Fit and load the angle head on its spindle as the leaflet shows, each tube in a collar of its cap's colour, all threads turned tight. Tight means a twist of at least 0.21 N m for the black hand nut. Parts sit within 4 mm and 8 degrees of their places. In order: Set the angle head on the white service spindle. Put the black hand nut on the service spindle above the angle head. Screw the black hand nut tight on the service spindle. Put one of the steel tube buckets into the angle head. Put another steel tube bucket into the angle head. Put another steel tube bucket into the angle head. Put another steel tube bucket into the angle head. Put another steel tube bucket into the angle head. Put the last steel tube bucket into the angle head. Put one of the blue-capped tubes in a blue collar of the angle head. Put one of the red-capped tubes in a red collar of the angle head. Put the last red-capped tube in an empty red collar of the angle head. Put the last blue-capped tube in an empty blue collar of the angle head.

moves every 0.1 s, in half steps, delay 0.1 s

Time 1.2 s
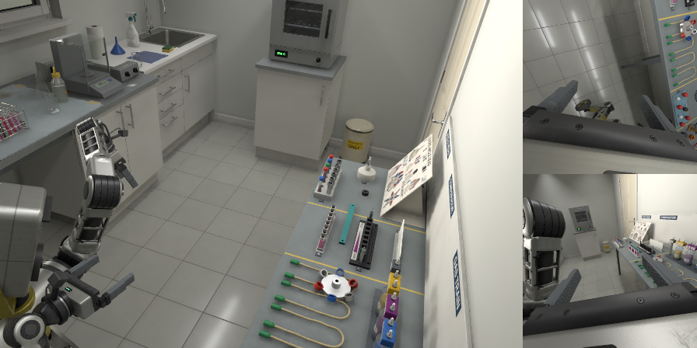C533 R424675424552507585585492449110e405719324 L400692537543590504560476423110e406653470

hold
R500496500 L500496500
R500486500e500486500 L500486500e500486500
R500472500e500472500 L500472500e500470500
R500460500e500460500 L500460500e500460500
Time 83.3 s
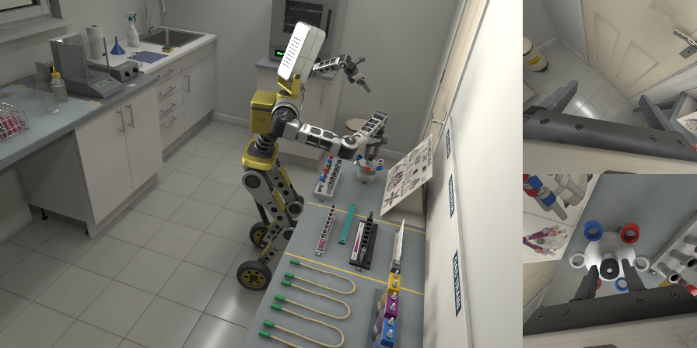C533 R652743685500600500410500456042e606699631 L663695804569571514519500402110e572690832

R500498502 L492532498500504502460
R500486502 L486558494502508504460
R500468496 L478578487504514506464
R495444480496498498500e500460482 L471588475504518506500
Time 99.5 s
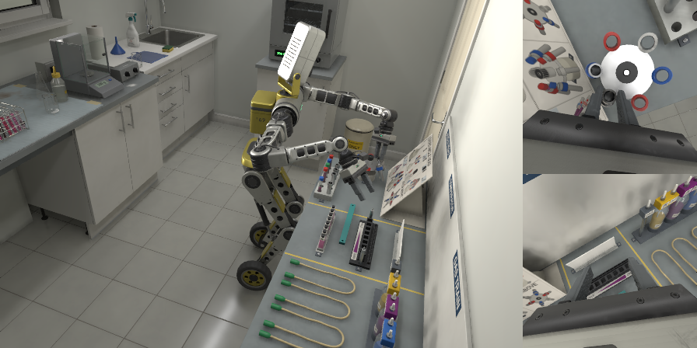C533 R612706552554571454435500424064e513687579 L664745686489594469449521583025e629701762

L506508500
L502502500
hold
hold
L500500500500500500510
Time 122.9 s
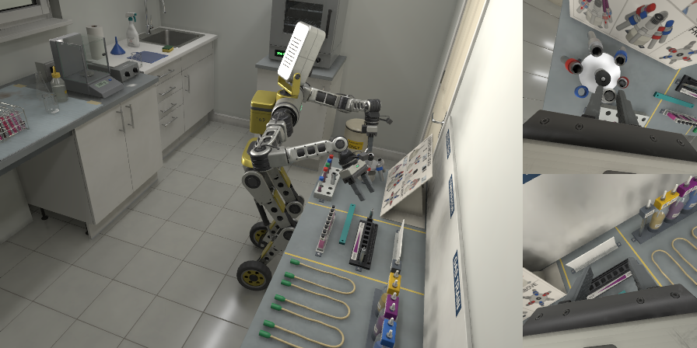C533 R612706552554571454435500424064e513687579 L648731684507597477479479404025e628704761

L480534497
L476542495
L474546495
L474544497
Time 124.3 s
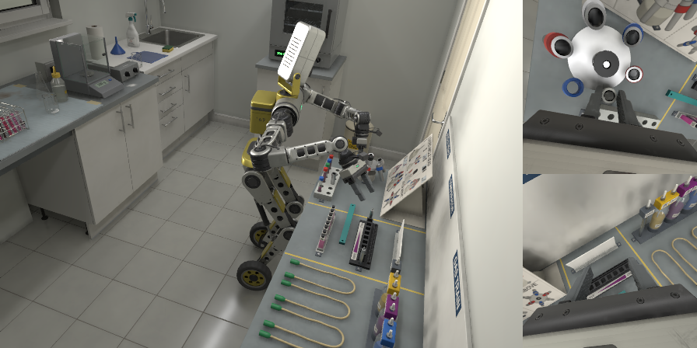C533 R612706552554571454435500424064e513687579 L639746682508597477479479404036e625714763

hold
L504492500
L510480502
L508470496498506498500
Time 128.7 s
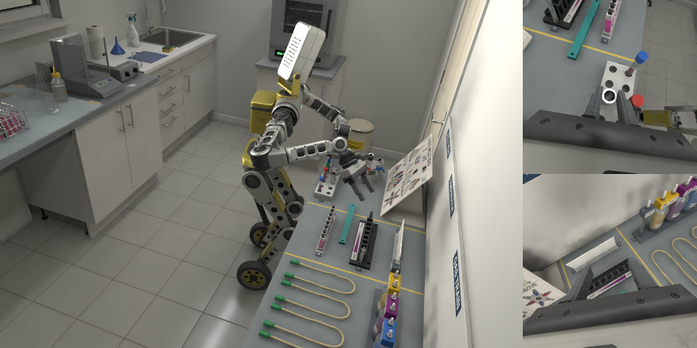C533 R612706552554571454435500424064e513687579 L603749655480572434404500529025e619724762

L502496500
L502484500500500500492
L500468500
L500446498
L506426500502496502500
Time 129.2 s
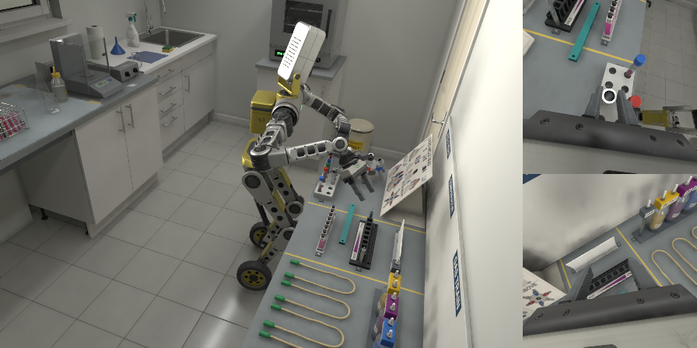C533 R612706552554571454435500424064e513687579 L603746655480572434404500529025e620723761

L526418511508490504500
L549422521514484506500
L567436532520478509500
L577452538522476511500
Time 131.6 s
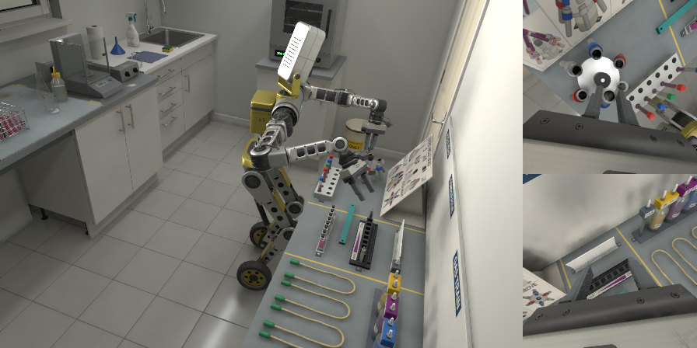C533 R612706552554571454435500424064e513687579 L649733688489594468407479470025e628700770

L483544522
L481546522
L483542520
L488532514
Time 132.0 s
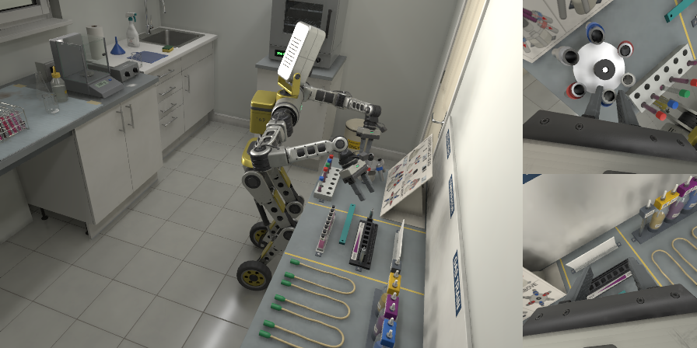C533 R612706552554571454435500424064e513687579 L645742693489594467407479470025e626705776

L494520508
L498508504
hold
hold
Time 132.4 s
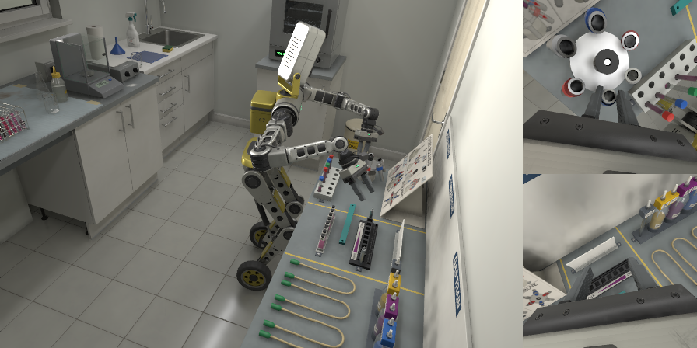C533 R612706552554571454435500424064e513687579 L644746695489594467407479470025e624707779

L500500500500500500510
L500500500500500500508
hold
hold
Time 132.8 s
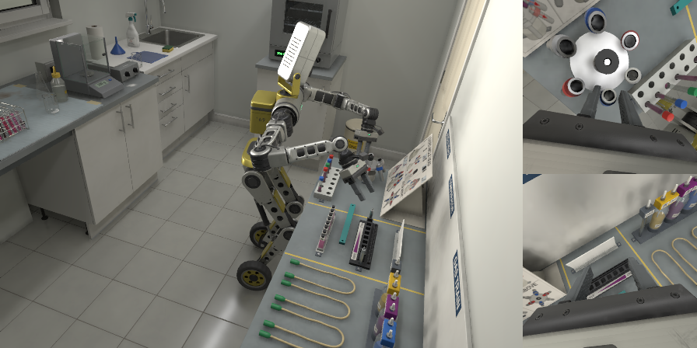C533 R612706552554571454435500424064e513687579 L644746695489594467407479470033e624707779

L502494496
L506482492
L502464482500500498500
L489446470500498496500
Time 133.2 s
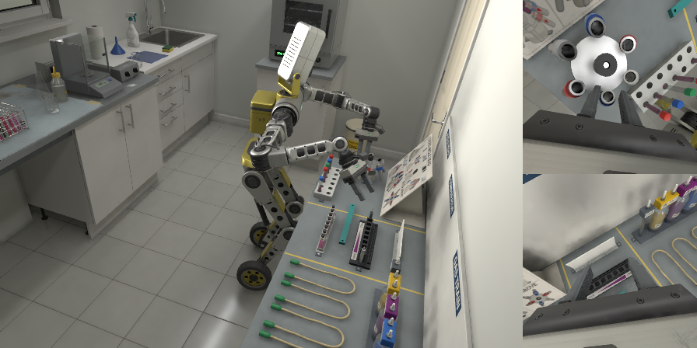C533 R612706552554571454435500424064e513687579 L644743693489594467407479470033e625706778

L463444465502496492495
L431458468502494490500
L411476474502492488500e505496480
L405488475502492486500e505500474
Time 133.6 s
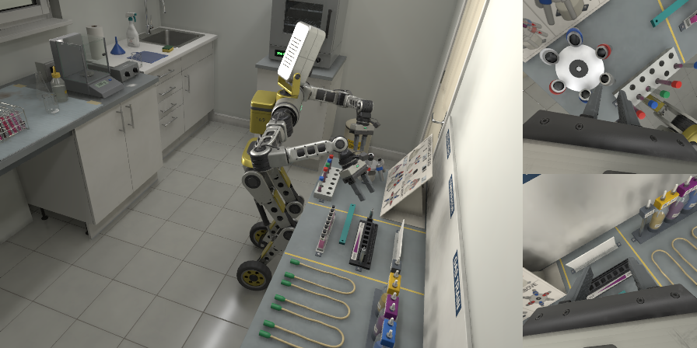C533 R612706552554571454435500424064e513687579 L631733686498595469407487465028e627702772

L403500477502492486500e505502468
L402508481502490486500
L408516484500492490500
L420526486500494492500
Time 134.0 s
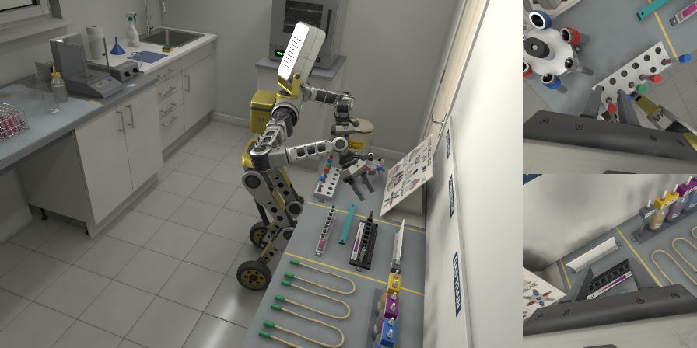C533 R612706552554571454435500424064e513687579 L612733682509595470408496460028e628702765

L442530490502496494500
L468530495
L486522498
L496510500500500500500
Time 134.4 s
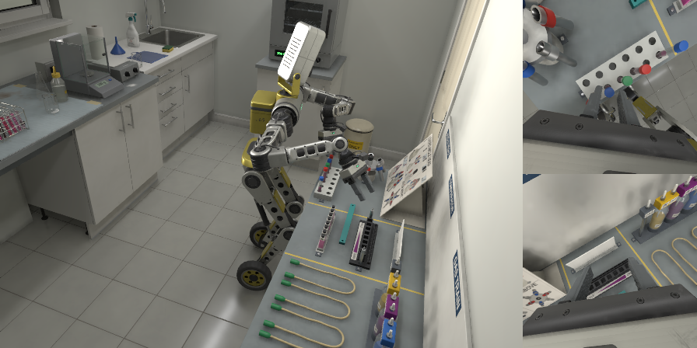C533 R612706552554571454435500424064e513687579 L601740680514595471409500458028e628704757

hold
hold
L502512500
L502526500
L502530500
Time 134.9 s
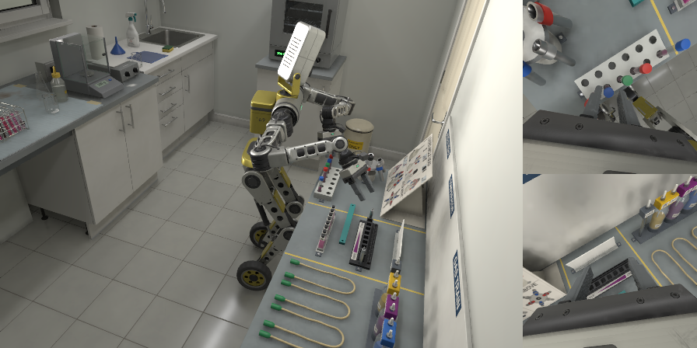C533 R612706552554571454435500424064e513687579 L601741680514595471409500458028e627706757

L500526500
L498514500
L500504500
hold
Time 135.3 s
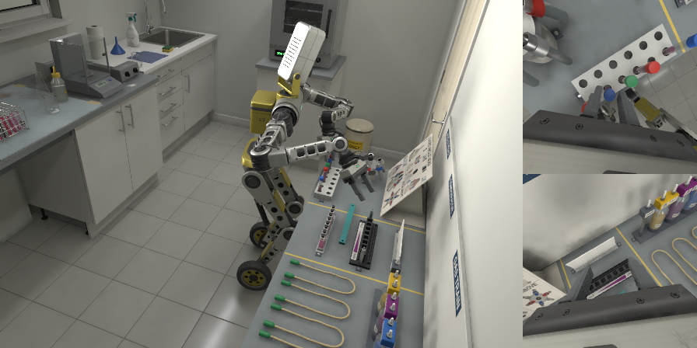C533 R612706552554571454435500424064e513687579 L601746680514595471409500458028e627708758

L500500500498500500486
hold
hold
hold
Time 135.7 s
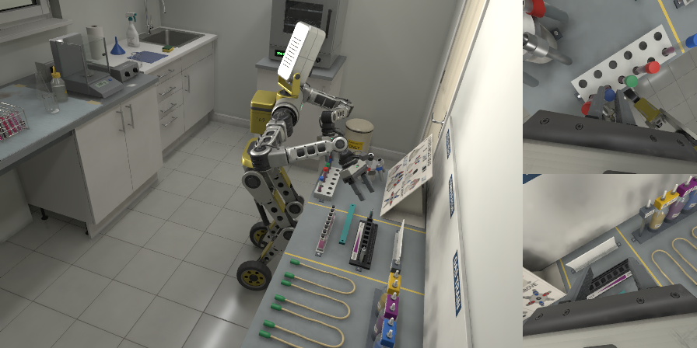C533 R612706552554571454435500424064e513687579 L601747680514594470409500458019e626709759

L500492500
L500478500
L502456500
L502430500500498500500
L514416504496496496500
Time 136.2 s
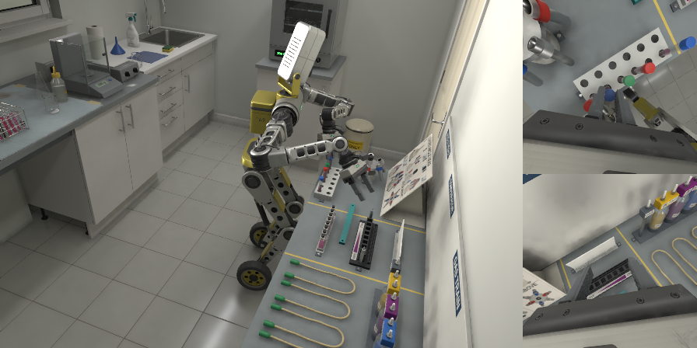C533 R612706552554571454435500424064e513687579 L601739680514594470410500457019e628704757

L538412511488494492500
L566420516482490490500
L586434518476486485500
L598452519474486483500
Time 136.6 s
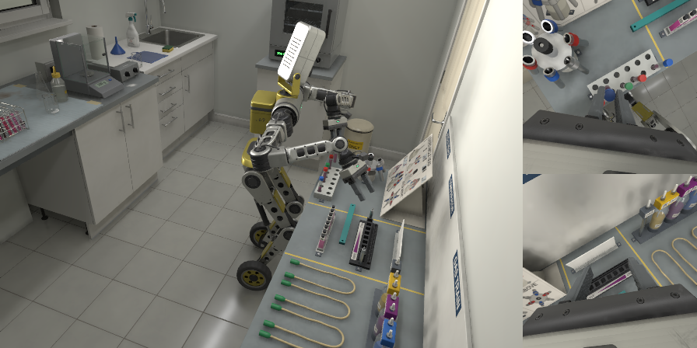C533 R612706552554571454435500424064e513687579 L609723682520591464412501453019e629697762

L602466519472486481500
L606480515472484481500
L610494511472484483500
L604512503476486485500
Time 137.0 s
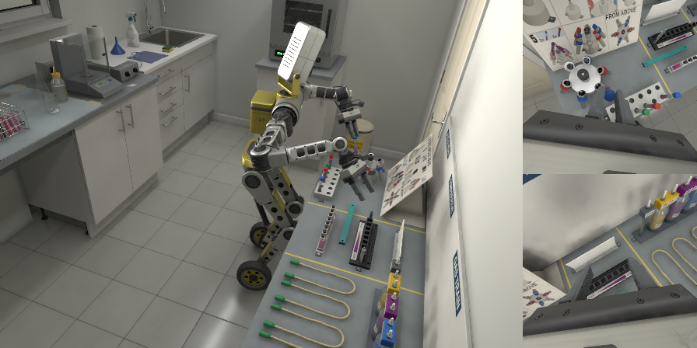C533 R612706552554571454435500424064e513687579 L632714686537578449418502443019e626699779

L592528494482490488500
L566536488488494492500
L536536487494496496500
L512524490
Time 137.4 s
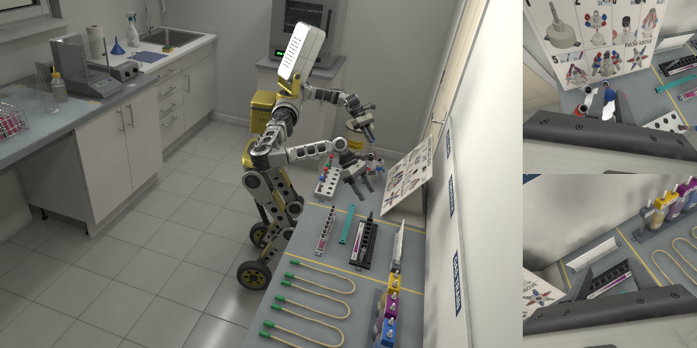C533 R612706552554571454435500424064e513687579 L652719685547567442423500437019e623706785

L502510496
hold
hold
hold
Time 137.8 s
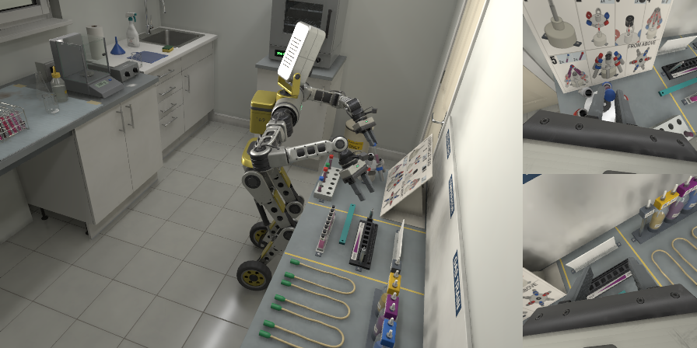C533 R612706552554571454435500424064e513687579 L653722684548566442423500436019e622708784

L500502498498500498500
L502506496
L504512494498500500500
L506516492
L508526488
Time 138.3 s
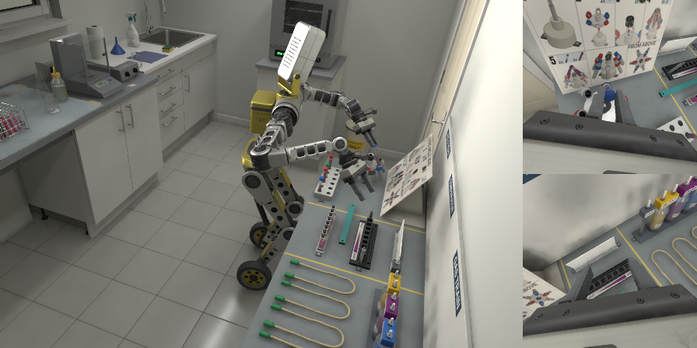C533 R612706552554571454435500424064e513687579 L654724683549565441423500436019e622710784

L512534484
L517542480
L517548478
L517548478
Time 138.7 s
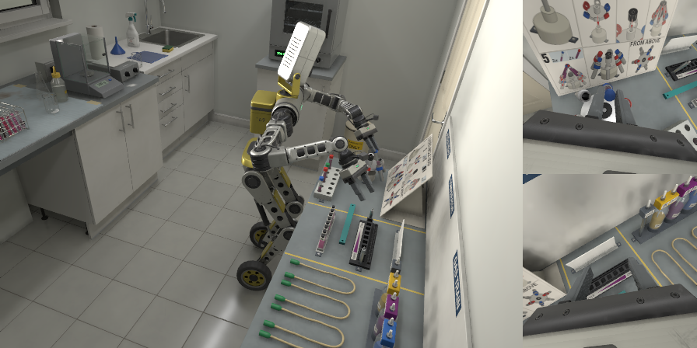C533 R612706552554571454435500424064e513687579 L657731680548565442423500436019e621713782

L517544480
L512532484
L506520490
L502510496
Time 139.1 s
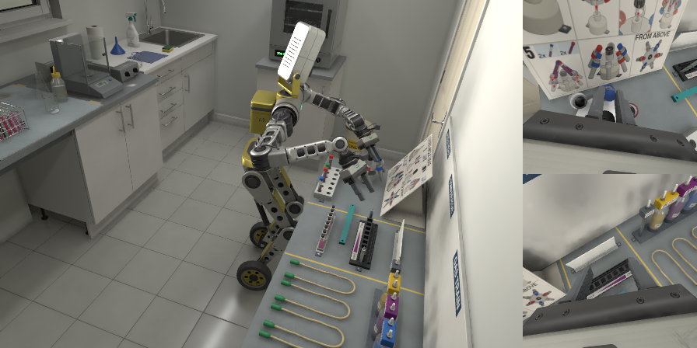C533 R612706552554571454435500424064e513687579 L660741676549565441423500436019e621717778

hold
hold
L500502500500500500510
L500502500500500500508
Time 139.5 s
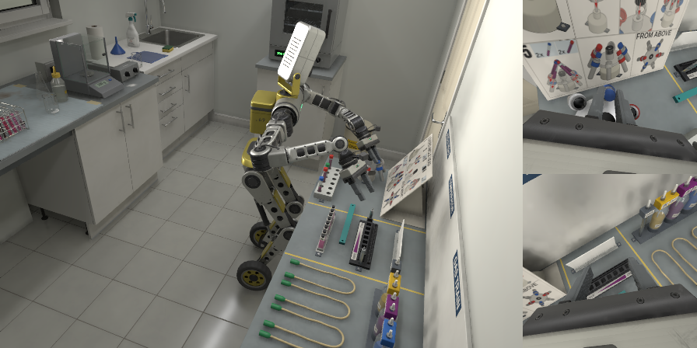C533 R612706552554571454435500424064e513687579 L660742675549565441423500436019e620718777

hold
hold
L498492502
L494480508e506482508
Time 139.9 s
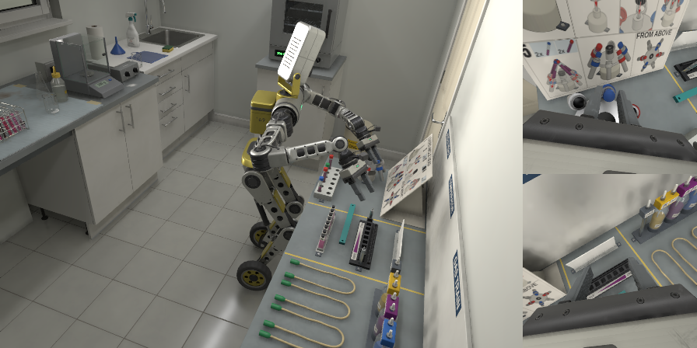C533 R612706552554571454435500424064e513687579 L660741675549565441423500436027e620718778

L484464516502502502500e508474516
L467446525506506504500
L445444533512510506500
L421456532518514508500
